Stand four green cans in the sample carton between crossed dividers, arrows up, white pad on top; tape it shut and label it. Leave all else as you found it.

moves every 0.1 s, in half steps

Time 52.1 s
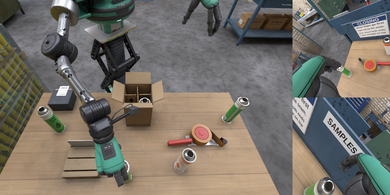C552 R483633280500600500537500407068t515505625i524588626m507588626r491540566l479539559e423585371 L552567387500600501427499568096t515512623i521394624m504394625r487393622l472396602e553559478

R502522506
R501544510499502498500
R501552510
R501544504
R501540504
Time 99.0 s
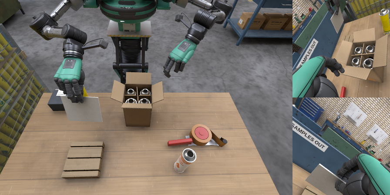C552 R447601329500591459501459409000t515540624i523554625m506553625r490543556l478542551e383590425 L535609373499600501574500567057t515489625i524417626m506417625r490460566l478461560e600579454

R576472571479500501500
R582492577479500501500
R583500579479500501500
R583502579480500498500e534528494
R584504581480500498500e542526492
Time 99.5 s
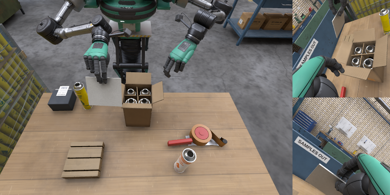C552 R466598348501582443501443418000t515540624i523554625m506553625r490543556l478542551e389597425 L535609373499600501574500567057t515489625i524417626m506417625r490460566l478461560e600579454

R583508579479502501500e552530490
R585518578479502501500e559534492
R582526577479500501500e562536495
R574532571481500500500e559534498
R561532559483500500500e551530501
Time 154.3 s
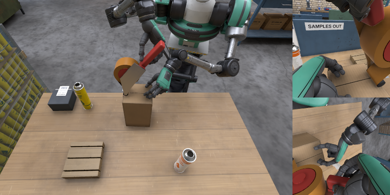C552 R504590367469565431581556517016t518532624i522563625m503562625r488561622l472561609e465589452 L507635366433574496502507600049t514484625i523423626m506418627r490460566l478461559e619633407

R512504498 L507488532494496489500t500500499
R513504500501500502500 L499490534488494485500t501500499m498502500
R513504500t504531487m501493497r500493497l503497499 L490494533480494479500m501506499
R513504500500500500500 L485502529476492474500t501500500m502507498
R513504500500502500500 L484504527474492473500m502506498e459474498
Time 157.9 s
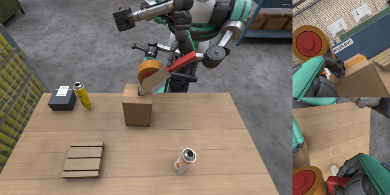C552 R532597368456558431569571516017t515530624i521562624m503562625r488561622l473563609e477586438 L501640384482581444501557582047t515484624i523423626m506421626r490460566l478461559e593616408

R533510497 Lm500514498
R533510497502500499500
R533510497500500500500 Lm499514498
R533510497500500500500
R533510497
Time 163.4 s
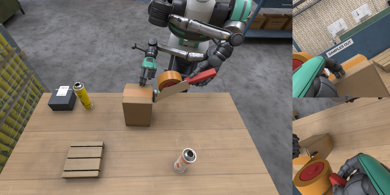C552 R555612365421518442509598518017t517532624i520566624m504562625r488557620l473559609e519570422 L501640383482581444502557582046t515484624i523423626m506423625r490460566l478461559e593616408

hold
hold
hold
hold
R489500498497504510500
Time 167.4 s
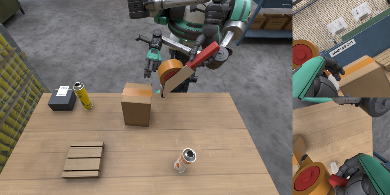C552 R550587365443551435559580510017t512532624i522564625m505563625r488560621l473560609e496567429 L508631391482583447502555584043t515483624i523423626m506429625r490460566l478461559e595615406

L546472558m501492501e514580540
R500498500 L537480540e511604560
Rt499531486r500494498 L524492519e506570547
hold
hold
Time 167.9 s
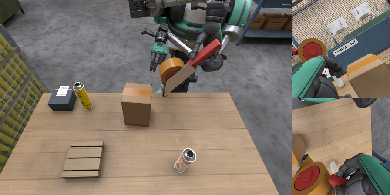C552 R550587365443551435559580510017t513532624i522564625m505563625r487560621l473560609e497566429 L514627398482583447501554584045t515483624i523423626m507423625r490460566l478461559e597630414

hold
Rt500531486
hold
R503498503 L499500503
R504498505
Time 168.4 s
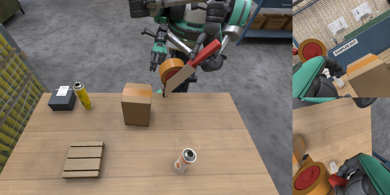C552 R551587365443551436559580510017t513532624i522565625m505563625r487559621l473560609e497566429 L514628398482583447502554584045t515483624i523423626m507423625r490460566l478461559e597630414

hold
Rt501531486r501494497
R503498501500500500500
hold
hold
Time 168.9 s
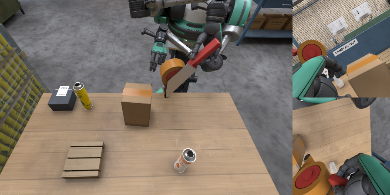C552 R551587366443551436560579510017t515532624i522565625m505563625r488558620l473560609e497566429 L514628398482583447502554584045t515483624i523423626m507423625r490460566l478461559e597630414

R507504495499506498500
R513512489499516492500
R521522482498524484500
R526528478497530480500e519510489
R530530477498532477500e521512488
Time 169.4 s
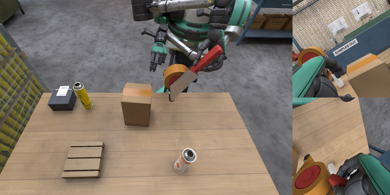C552 R555592362439558446570571498017t515532624i522565625m505563625r488559620l473560609e500568427 L514628398482583447501554584045t515483624i523423626m507423625r490460566l478461559e597630414

R528530477498534477500e521514486
R528530477498532477500
R528530477498532477500t501531487i499484495m500492497r501496498
R528532477498532477500
R527530475496534478500 L502500499
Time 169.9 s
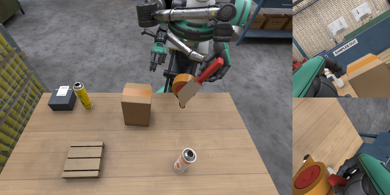C552 R562601356440571463580555475017t515532624i522565625m504563625r488559620l473560609e506573424 L514628398482583447502554584045t515483624i523423626m507423625r490460566l478461559e597630414

R527530475498532477500 L520502491
R527530475498532477500 L546504480e543506476
R528530477498532477500 L573508466e571510466
R527530475498534477500 L590510455e590514466
R527530475498532477500 L598512453e602516470
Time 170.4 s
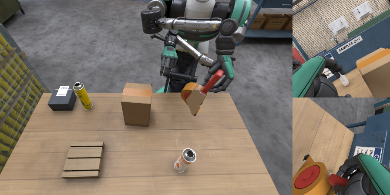C552 R569610351448583479579537451017t515532624i522565625m504563625r488559620l473560609e511578421 L529630391482583447502554584045t515483624i523423626m507423625r490460566l478461559e610632408

R526530476498532477500 L600512452e608510477
R526530478498532475500 L598512453e611506484
R524530479498534475500 L598512453e616500491
R526530478498532475500 L598512453e618496497
R526530478498532477500e514512497 L598512453e621488506
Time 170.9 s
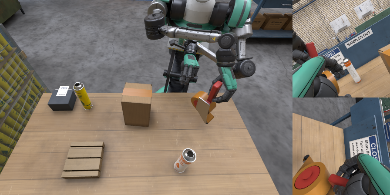C552 R577619345463592491568520430017t515532624i522565625m504563625r488559620l473560609e515584420 L554633379482583447502554584045t515483624i523423626m507423625r490460566l478461559e640633405

R524530479498532477500t502531487e510498499 L598512453e622480514
R524530479498534477500e510488499 L598512453e622472522
R524530479498534475500e512498498 L599512455e621462529
R524530477498532475500e514512497 L599512455e620452538
R524530477500532475500e514520497 L598510453e613440545
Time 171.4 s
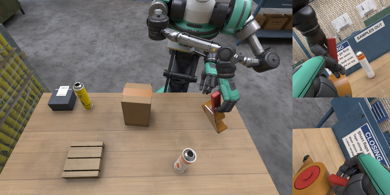C552 R583628339481598498548507412017t516532624i522565625m504562625r488559620l473560609e518584420 L579636368482583447502554584046t515483624i523423626m507423625r490460566l478461559e671625412

R522530479500532475500e516522498 L598512453e607432551
R519526483499528479500e512522498 L598512453e596424555
R516520486498524484500e510516499 L598510453e585416559
R514516491500518487500e511512500 L585510459
R508508493499512490500e504508501 L571508466
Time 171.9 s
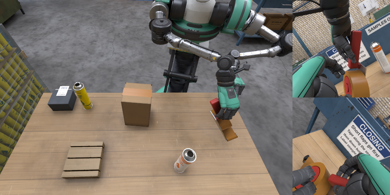C552 R589634335497600500529501404017t516532624i522565625m504562625r488559620l473560609e522589419 L603639357482583447502554584046t515483624i523423626m507423625r490460566l478461559e693606426

R505504496500508494500e503506501 L551506478
R502500499500504494500 L536504483
L522502490
R500496500 L513500493
Rt503531486
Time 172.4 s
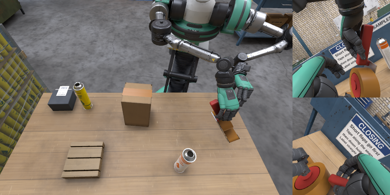C552 R589635335500600500526500404017t516531624i522564625m504562625r488559620l473560609e522590419 L610640353482583447502554584046t515483624i523423626m507423625r490460566l478461559e698599431

hold
L501498502
hold
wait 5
R503512501501510497500
R506528500501520497500
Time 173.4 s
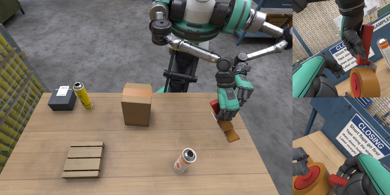C552 R589636335500600500524500403017t516532624i522565625m504562625r488559620l473560609e523590419 L610640353482583447501554584046t515483624i523423626m507423625r490460566l478461559e698599431

R508544497501524497500
R506544498499522498500
R502536499500514500500
R494524500500506500500
R478522499
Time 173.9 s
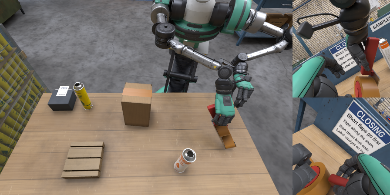C552 R590646334500600500510500400017t516532624i522565625m504562625r488559620l473560609e527595419 L610640353482583447501554584046t515483624i523423626m507423625r490460566l478461559e698599431

R464526500e471508502
R453532498e465510502
R446534498t503531486i498483494e461514503
R444542498e460520506
R444546497
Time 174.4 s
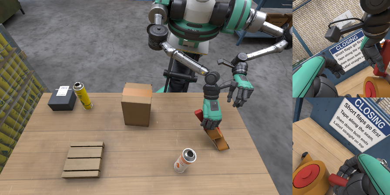C552 R579655333501600500510500400017t515531624i521564625m504562625r488559620l473560609e518598420 L610640353482583447501554584046t515483624i523423626m507423625r490460566l478461559e698599431

R450552496 L500500500
R454556497
R459558498
R461558499t505532486r500498499
R466558499
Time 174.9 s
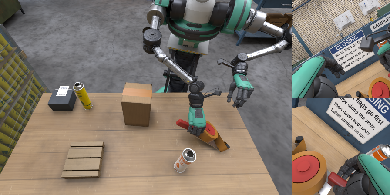C552 R567669332502600500510499400017t516531624i521564625m504562625r488557619l473560609e512605423 L610640353482583447501554584046t515483624i523423626m507423625r490460566l478461559e698599431

R472556499
R478554499
R482552498e511516502
R487542500
R492528501
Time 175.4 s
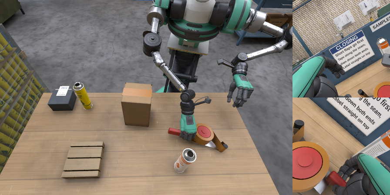C552 R561682331501600500510500400016t518531624i521564625m504561625r488557619l473560609e513611424 L610640353482583447501554584046t515483624i523423626m507423625r490460566l478461559e698599431

R496520501t501532486m500494497r500499500
R496514501t500524491i500487496m500495498
R498486501t500508498i500495499m500498499r500499500
R497454499t500499500i500499500m501500500r500500499
R499432498t500498500i500501500m500501500r500501499l500502500
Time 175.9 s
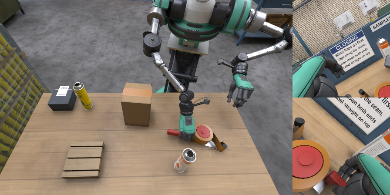C552 R561682331501600500510500400018t518530625i521565625m504562625r488557619l473560609e512611424 L610640353482583447501554584046t515483624i523423626m507423625r490460566l478461559e698599431

R498432501t500499500i500502500m500502500r500502500l500503500
R498440501t500499500i500503500m500503500r500503500l500504500
R500454500t499494500i500506500m500506500r500508501l500509500
R500468500t498489500i500511500m500511500r500514502l499514500
R500478500t498488500i500511500m500512500r500515502l500513500
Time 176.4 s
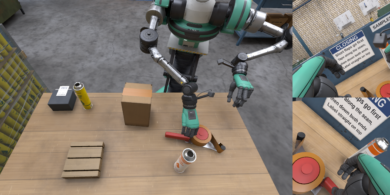C552 R560668331501600500510500400031t517524625i521572625m504569625r488566620l473570609e508605424 L610640353482583447501554584046t515483624i523423626m507423625r490460566l478461559e698599431

R500484500i500507500r499511501l500509500
R500490500t499496500i500501500l500505500
R501496502r500503500
hold
Ri500499500
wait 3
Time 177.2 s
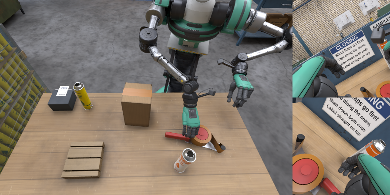C552 R560666331501600500510500400047t516516625i521577625m504577625r488578621l472580609e507604423 L610640353482583447501554584046t515483624i523423626m507423625r490460566l478461559e698599431

R477486495496500499500t499504500i500498500m500497500r500498501l500496500e480488503 L542500487
R452474491489500500500t499506500i500495500m500495500r500496501l500494500e455482512 L581500476
R425458486482498498500r500496500l500494500 L593498474
R412452486480496497500t500505500i500495500m500495500r500495500l500494500 L574498480
R402446481477496495500t500505500i500496500m500495500r500495500 L554498485
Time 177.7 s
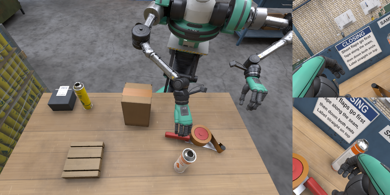C552 R548659328502599490511490401036t515521625i521572625m504572625r488573622l472573609e496601427 L626640349482583447501554584046t515483624i523423626m507423625r490460566l478461559e702586440

R402448481477496495500t500504499i500499500m500499500 L538500489
R404448481478496497500t501514497i500493499m500497499r500497500e441484536 L525500491
R405448483478496497500t500503499i500499500m500499500e445484536 L513500495
R404446485475496496500t501509498i500495499m500497499e449486535
R403452490477498495500t500494502i500501501m500500501
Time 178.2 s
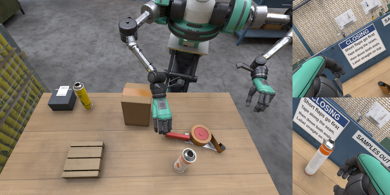C552 R524646323506595470514470406022t515531623i521567625m504568625r488569622l472571609e480598436 L632640347482583447501554584046t515483624i523423626m507423625r490460566l478461559e703582443

R398450494475498496500t500494501
R399454502475496496500
R396460513475496496500
R399464521477496495500
R400468529478496497500
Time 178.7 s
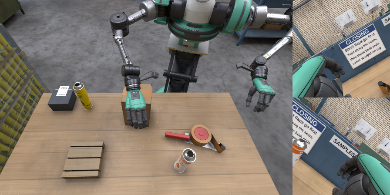C552 R498634323511587451515450415028t515525624i521568626m504569626r488569622l472571609e468596448 L632640347482583447501554584046t515483624i523423626m507423625r490460566l478461559e703582443

R402470535478496497500e463504558
R403476538478498497500e470540564
R405478542480498497500
R403480545480496497500
R401476545478496497500
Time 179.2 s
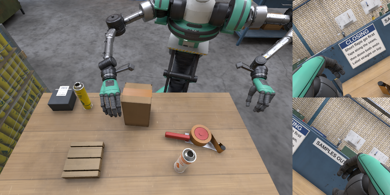C552 R474627332515576437516435426028t515525624i521568626m504569626r488569622l472571609e461606463 L632640347482583447501554584046t515483624i523423626m507423625r490460566l478461559e703582443

R411482542478496497500
R427484534482498498500
R449488524487498498500
R464490517491498499500
R478496510
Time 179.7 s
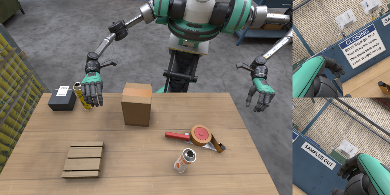C552 R457623339518566427516425436028t515525624i521568626m504569626r488569622l472571609e462616470 L632640347482583447501554584046t515483624i523423626m507423625r490460566l478461559e703582443

R487496505497500499500
R494498502
hold
hold
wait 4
B500499499
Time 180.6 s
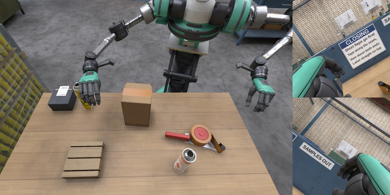C552 R455623340519565426515424437028t515525624i521568626m504569626r488569622l472571609e463617470 L632640347482583447501554584046t515483624i523423626m507423625r490460566l478461559e703582443

B498492494
R499500498 B496482486
L497496503 B493471477
B491463470
B489456465
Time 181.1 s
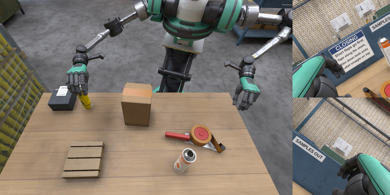C552 R434623355513565425511424436028t515525624i521568626m504569626r488569622l472571609e453617481 L611640350478583448507554584046t515483624i523423626m507423625r490460566l478461559e691582441

B488451461
B487449459
B487449460
B488453462
R503498501 B490458466
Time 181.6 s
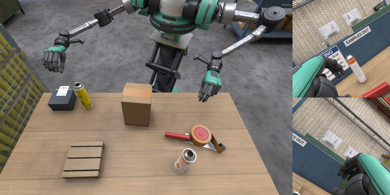C552 R395623390503565424502424435028t515525624i521568626m504569626r488569622l472571609e431617513 L570640361472583452519554582046t515483624i523423626m507423625r490460566l478461559e662582440

B492466472
B494475480
B497485488
hold
hold
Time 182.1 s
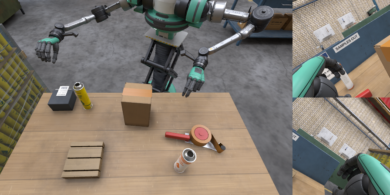C552 R382623405499564424498424436028t515525624i521568626m504569626r488569622l472571609e423617528 L555640367469583453523554581046t515483624i523423626m507423625r490460566l478461559e649582441

R503500497501500502500
R502498499
hold
hold
hold
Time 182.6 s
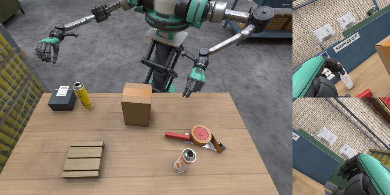C552 R383623404499565424499424435028t515525624i521568626m504569626r488569622l472571609e423617528 L555640367469583453523554581046t515483624i523423626m507423625r490460566l478461559e649582441

hold
hold
hold
hold
R500510500e508526493 L500508500e499506498
R499528498e516562484 L500526500e497518497
